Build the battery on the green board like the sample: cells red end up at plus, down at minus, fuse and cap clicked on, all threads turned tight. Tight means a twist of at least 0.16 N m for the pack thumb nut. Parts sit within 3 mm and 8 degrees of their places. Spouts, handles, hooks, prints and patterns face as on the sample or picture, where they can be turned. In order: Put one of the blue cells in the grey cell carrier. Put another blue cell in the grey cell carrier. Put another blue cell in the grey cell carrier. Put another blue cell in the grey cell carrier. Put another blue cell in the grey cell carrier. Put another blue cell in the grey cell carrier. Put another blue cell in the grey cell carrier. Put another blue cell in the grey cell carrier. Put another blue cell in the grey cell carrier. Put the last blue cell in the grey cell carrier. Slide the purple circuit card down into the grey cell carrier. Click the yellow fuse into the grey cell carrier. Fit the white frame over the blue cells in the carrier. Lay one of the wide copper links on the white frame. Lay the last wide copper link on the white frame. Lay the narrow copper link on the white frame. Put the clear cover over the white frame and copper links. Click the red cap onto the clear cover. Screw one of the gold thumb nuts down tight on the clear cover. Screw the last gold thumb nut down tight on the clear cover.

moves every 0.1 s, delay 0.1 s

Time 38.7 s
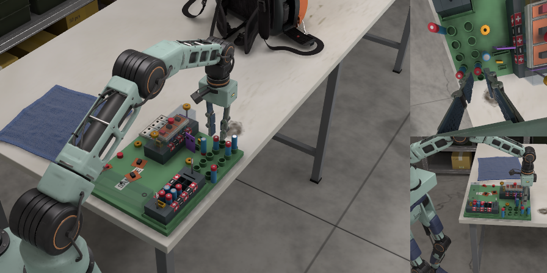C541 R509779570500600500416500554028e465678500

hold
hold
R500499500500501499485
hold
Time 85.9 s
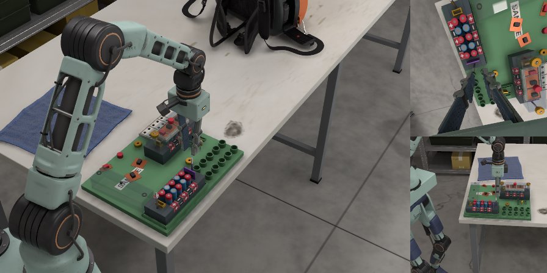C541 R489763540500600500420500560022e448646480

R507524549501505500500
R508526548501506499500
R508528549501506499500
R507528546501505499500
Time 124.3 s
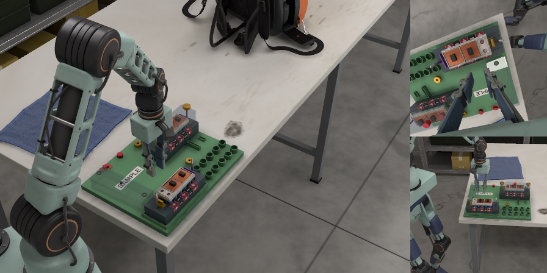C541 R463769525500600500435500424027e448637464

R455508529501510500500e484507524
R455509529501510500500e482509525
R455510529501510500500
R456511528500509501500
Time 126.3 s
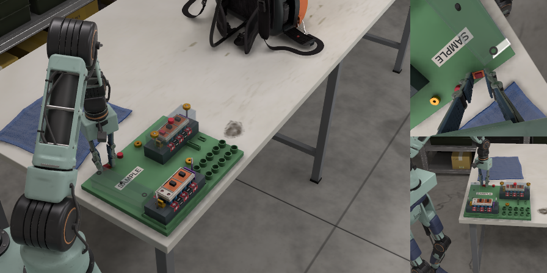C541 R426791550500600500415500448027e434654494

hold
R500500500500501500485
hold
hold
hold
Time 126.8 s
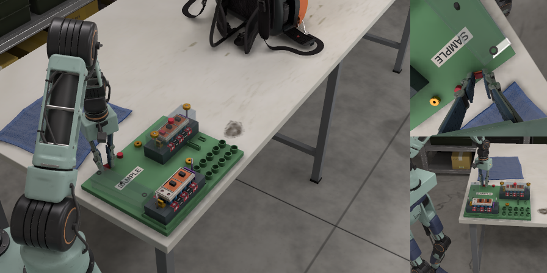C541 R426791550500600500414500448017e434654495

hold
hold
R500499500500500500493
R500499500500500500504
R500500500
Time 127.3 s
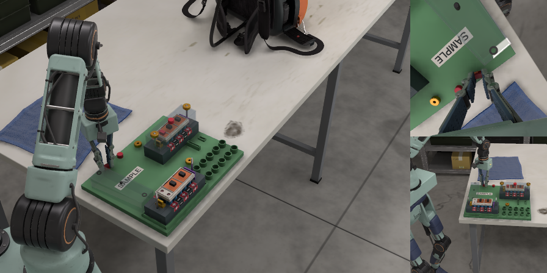C541 R426791550500600500414500448016e434654495

hold
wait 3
R500487500
R501474499
R504464496500502500500
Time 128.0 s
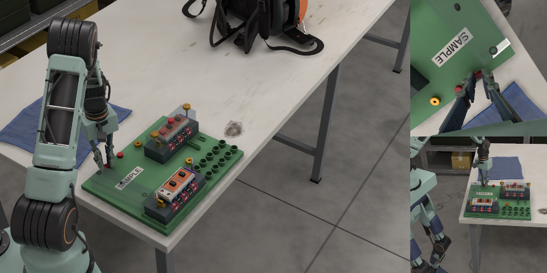C541 R426790550500600500414500448016e434653493

R508462493499506500500
R517470486499512501500
R524481479500516501500
R527489476500519500500
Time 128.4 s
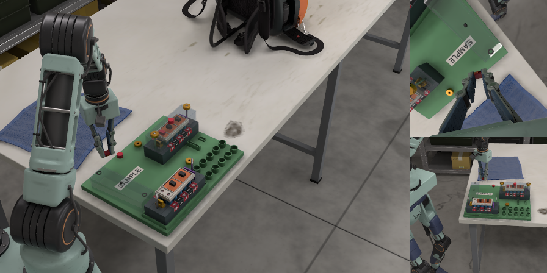C541 R430775547500600500410500457016e434645483

R527493477499519500500
R527495478499518500500
R528496477499519500500
R527497477500519500500
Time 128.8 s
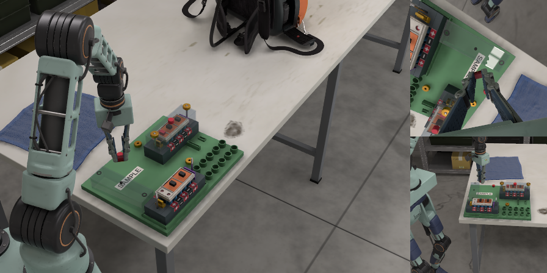C541 R442771537500600500401500484016e436639474

R527497477500519499500
R527497477499519499500
R527498477499519500500
R527499476500518500500
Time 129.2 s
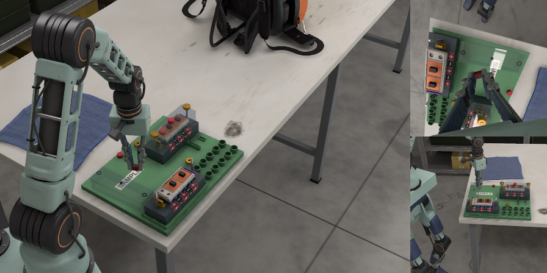C541 R454769526500600500401500513016e437636467

R527499477500518500500
R527500476499519499500
R526501477499519499500
R522503481500515500500
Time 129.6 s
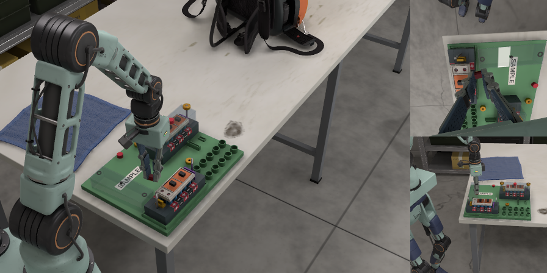C541 R465769516500600500409500541016e439635463

R517505486500512500500
R509504492
hold
hold
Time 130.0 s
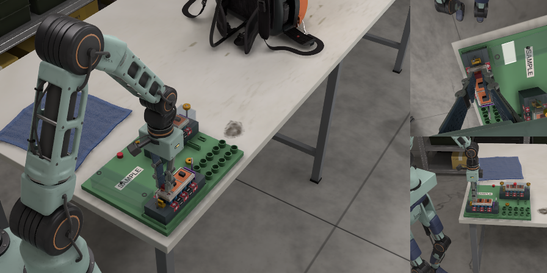C541 R473771509500600500418500557016e441635461

R500500501500500500500
hold
R500503500
R499506499
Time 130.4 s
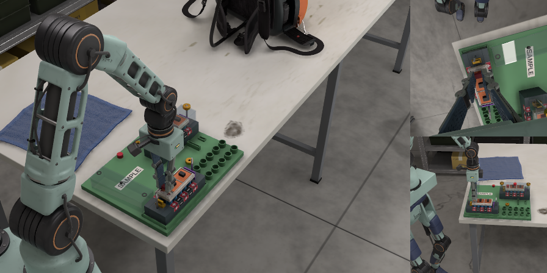C541 R473771509500600500418500557016e441635461

R499508499
R500508500
hold
hold
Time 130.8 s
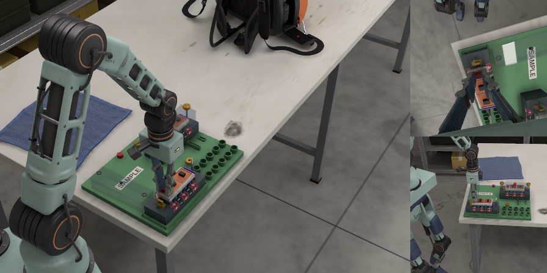C541 R473774509500600500418500557016e442636463

hold
hold
R500500500500500500510
R500500500500500500505
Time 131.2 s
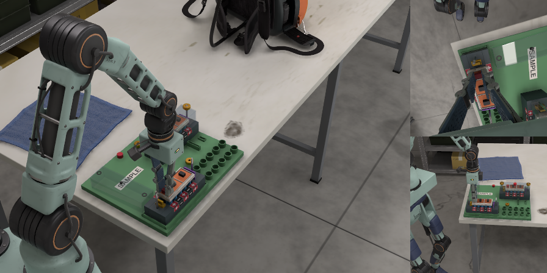C541 R473774509500600500418500557016e442636463

hold
hold
hold
hold
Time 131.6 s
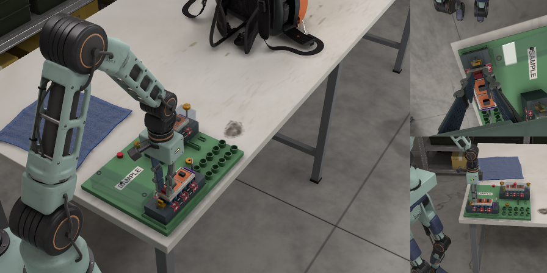C541 R473774509500600500418500557021e442636463

R500495500
R500489500500501500500
R498486501500503500500
R496485502500506500540
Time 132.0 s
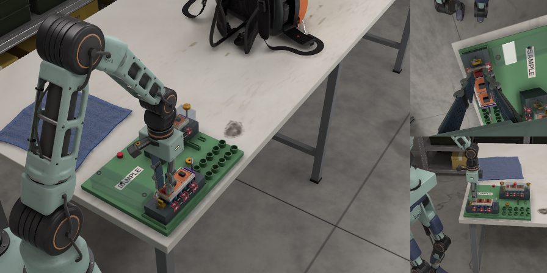C541 R473771509500600500418500558021e441635462

R492485504500511500540
R488486505500516500540
R487490506500518500534
R487493506500518500500
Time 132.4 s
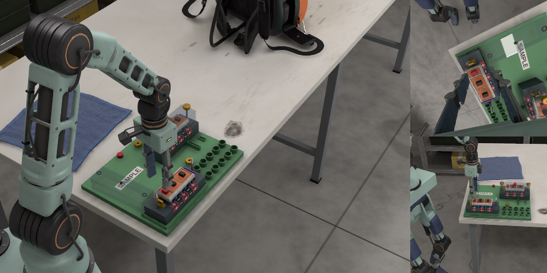C541 R468765511500600500431500572055e437633458

R487497506500518500500
R487500506500518500500
R487503506500518500500
R487505506500518500500
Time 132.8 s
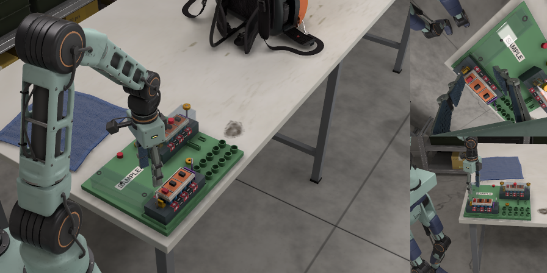C541 R463764514500600500453500588069e434632458

R487506506500518500500
R486507506500518500500
R486508506501518500500
R487509506501518500500
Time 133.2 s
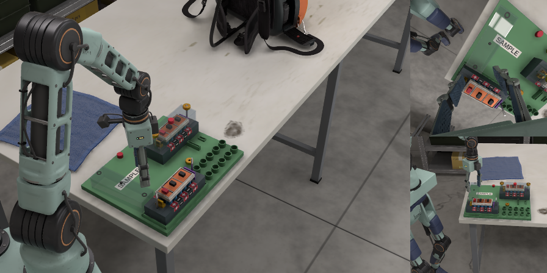C541 R457766516500600500479500598069e432633461

R487510506500518501500
R487510507500518501500
R487510507500518500500
R486510506500518500500
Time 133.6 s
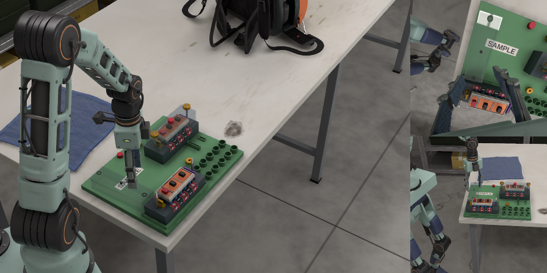C541 R451771519500600500507500600069e431634465

R487509506501518500500
R487509506501518500500
R487510506500518500500
R487509506500517500500
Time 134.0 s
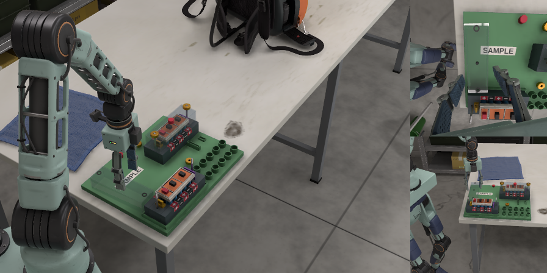C541 R445775522500600500534500594069e428636470

R489509505500515500500
R491507504500511500500
R495504502500506500500
hold
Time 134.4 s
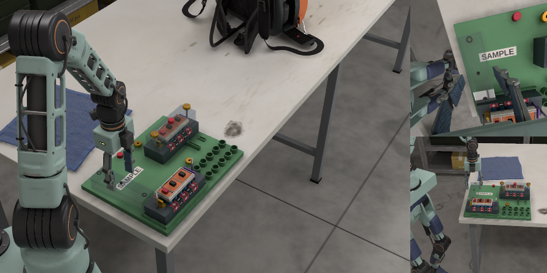C541 R441779524500600499552501585069e425638474

hold
hold
R501503499
R501506499
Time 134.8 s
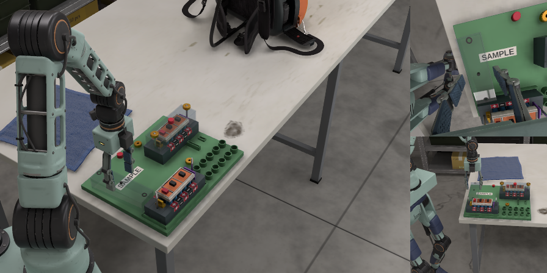C541 R441779524500600500553500585069e425638475

R501512499
R500516500
R500516500
R500512500
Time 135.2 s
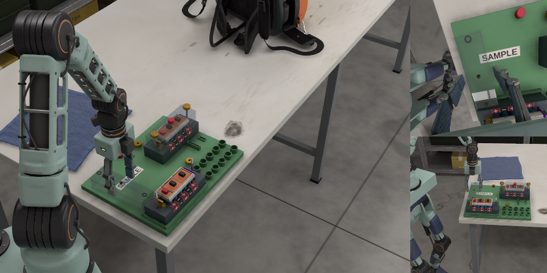C541 R441784524500600500553500585069e425640478

R500506500501500500500
hold
hold
R500500500500500500485
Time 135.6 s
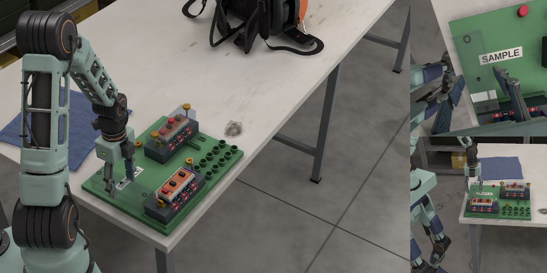C541 R441787524500600500553500585069e426642480

hold
hold
hold
hold
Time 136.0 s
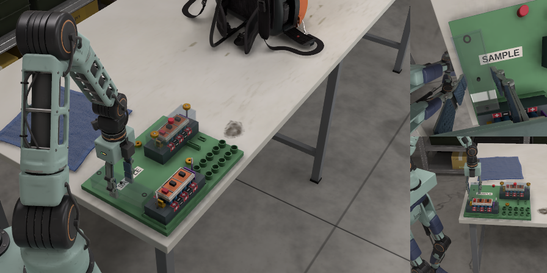C541 R441787524500600500553500585056e426642480

hold
R500487500500500500497
R500474500
R501466500500499500500
R503463500500498500500
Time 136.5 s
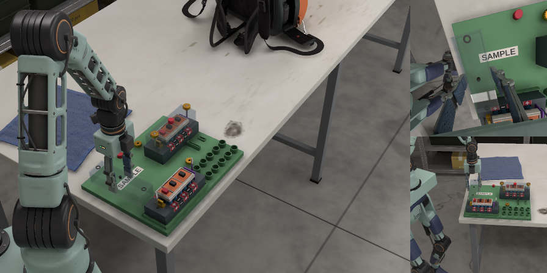C541 R441779524500600500553500585056e425639476

R507464499500493500500
R511469498499487500500
R515477498499483500500
R516485498500482500500
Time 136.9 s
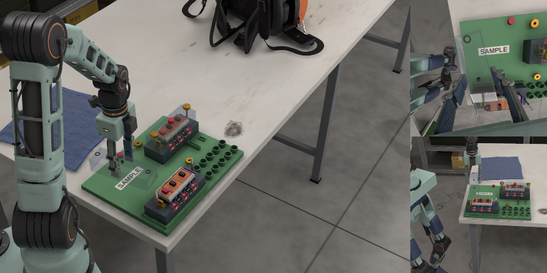C541 R445765523500600500540500592056e425634464

R516491497500481500500
R516494498499481500500
R517496499500481500500
R516497498500482500500
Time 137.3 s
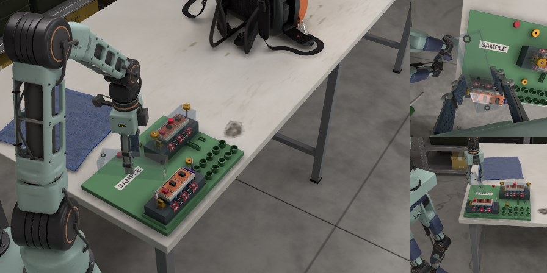C541 R452761522500600500512500599056e428633461

R516497497500482500500
R516498498500481499500
R517498498500481499500
R516498498499481500500
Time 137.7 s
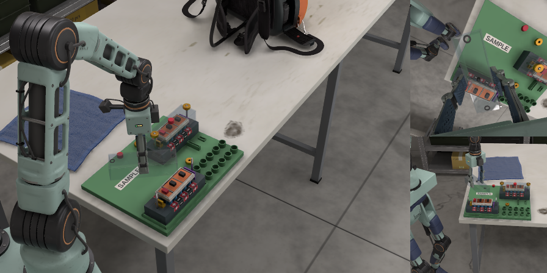C541 R459760521500600500484500599056e431633461

R516498498499481500500
R516498497500481500500
R516498497500482500500
R517498498500482500500
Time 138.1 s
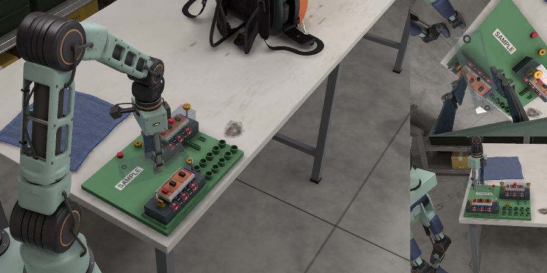C541 R466759520500600500456500590056e434633461

R516499498500482500500e504501503
R516499497500481500500
R516499498500481500500
R516501498500482500500
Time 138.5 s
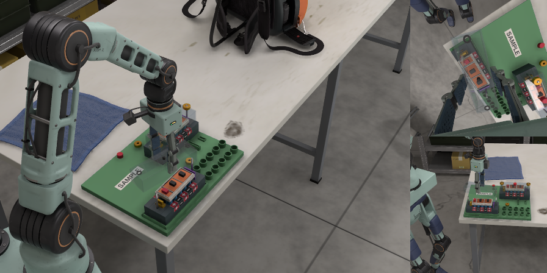C541 R473758519500600500432500574056e436633461

R514503498500484499500
R510503498500488499500
R505502499500494500500
hold
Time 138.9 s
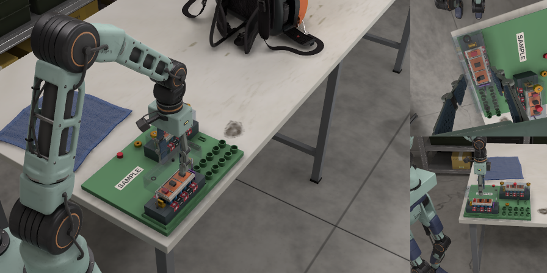C541 R479759518500600500418500558056e439634462

hold
hold
R500514501500499500500
R500528501
R500528501
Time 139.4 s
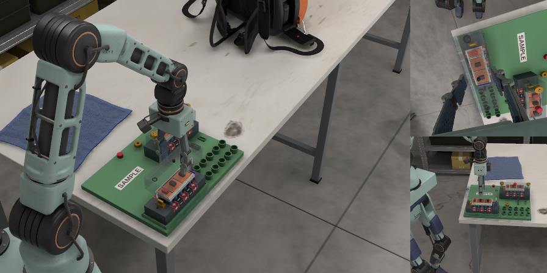C541 R479762518500600500418500557056e440635464

R500518500
R500513499
R500512500
R500510501
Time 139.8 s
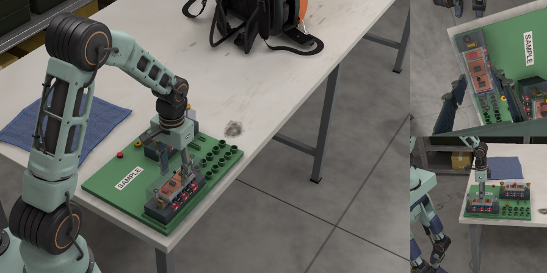C541 R479771518500600500418500557056e444638469

R499509500
R499508499
R500506500
hold
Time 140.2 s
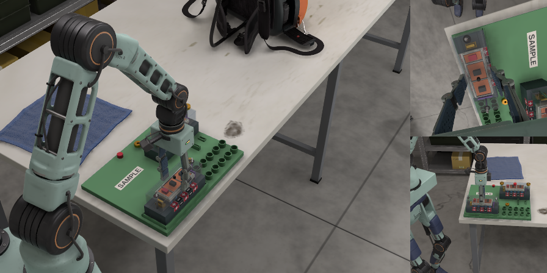C541 R479776518500600500418500557056e445640471

R500501500
hold
hold
R500501500500500500507
hold
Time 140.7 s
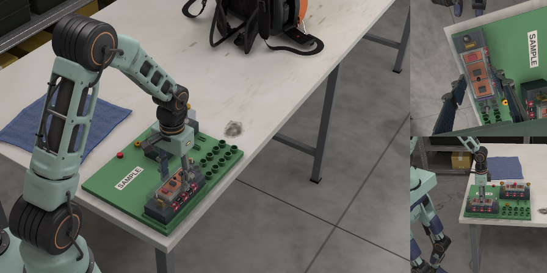C541 R479776518500600500418500557056e445640472

hold
hold
hold
hold
R500491500
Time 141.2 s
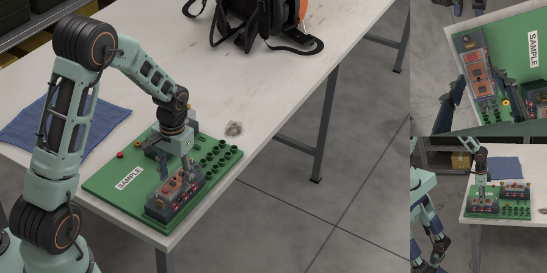C541 R479776518500600500418500557063e445640472

R500483500
R500479500
R499480501500499500465
R495484506500498500500
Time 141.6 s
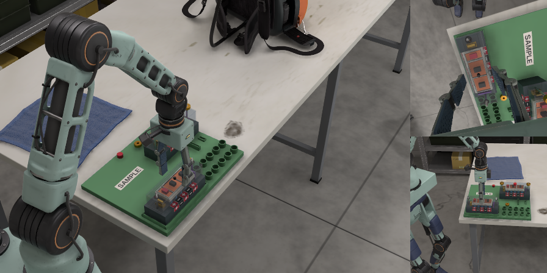C541 R479769518500600500418500557063e443638468

R489489511499497500500
R478496522499494500500
R469503532500491500500
R465509535500490500500
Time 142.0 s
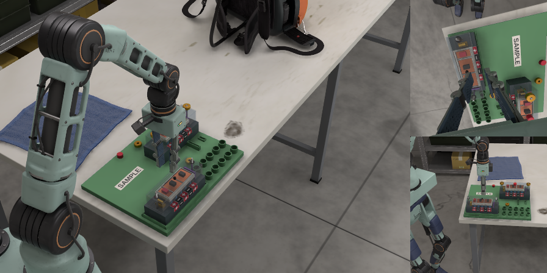C541 R472766526500600500414500551028e440637468

R464513535500490500500
R463517536501490500500
R463520536501490500500
R465521536501490500500
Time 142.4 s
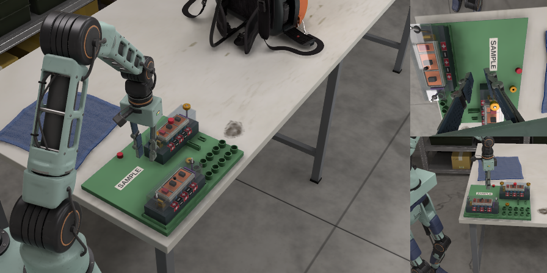C541 R456772541500600500407500537029e438642478

R465521536501490500500
R464521536500490500500
R465520534500490500500
R474518525501493501500
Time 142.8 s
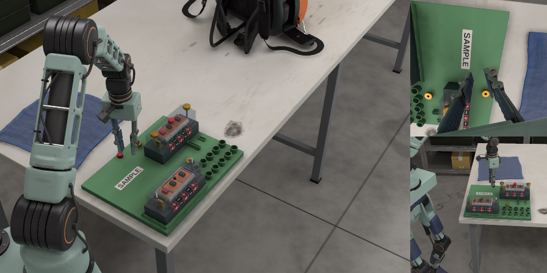C541 R441781557500600499402501522029e434651492

R485515514501496501500
R494508506501498500500
hold
R501499500
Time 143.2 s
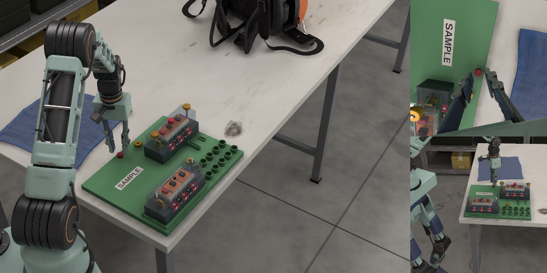C541 R435786563500600499401500516028e431658499

hold
hold
hold
R500505500
R501510500
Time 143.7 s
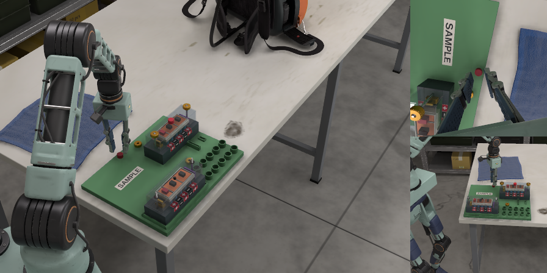C541 R435786563500600500401500516028e431657498

R501513500
R501512500
R500508500
hold
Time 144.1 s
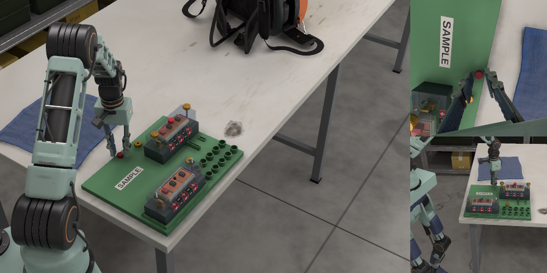C541 R435791563500600499401500516029e432660501

hold
R500500500501500500483
hold
hold
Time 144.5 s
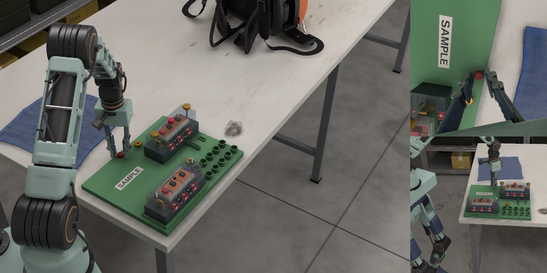C541 R435792563500600500401500516027e432660501

hold
hold
hold
R500500500500500500490
hold
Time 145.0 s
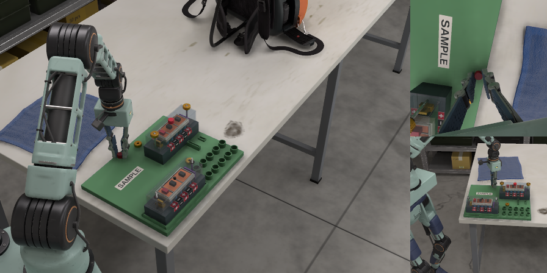C541 R435792563500600500401500517018e432660501

hold
hold
hold
R501494498500499500500
R504488496500497500500e499492493
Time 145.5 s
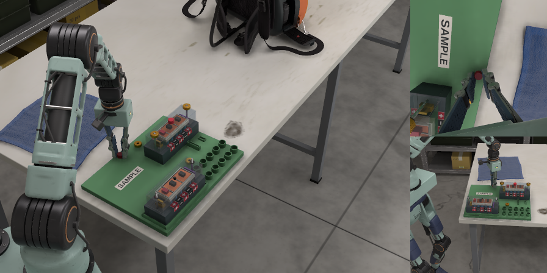C541 R435792563500600500401500517018e432660501

R510484490500493500500
R516484484499488500500
R521483480499485500500
R523483478499484500500
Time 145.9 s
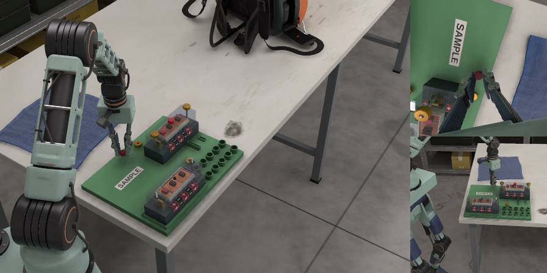C541 R439786559500600500400500506018e434655496

R524483476499483500500
R523483476499483500500
R523483477500483500500
R524483477500482500500
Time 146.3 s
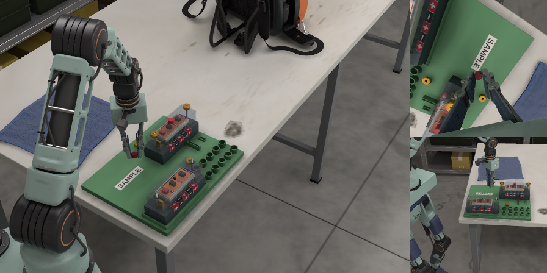C541 R449778548500600500402500480018e440648486

R524483476499483500500
R524483476499483500500
R523484477499483500500
R523484477499483500500
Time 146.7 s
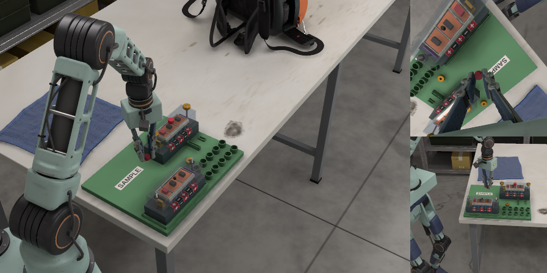C541 R460771538500600501411501455018e445641475

R523484476499483500500
R524484476499482500500
R524486476499482500500
R523489478500483500500
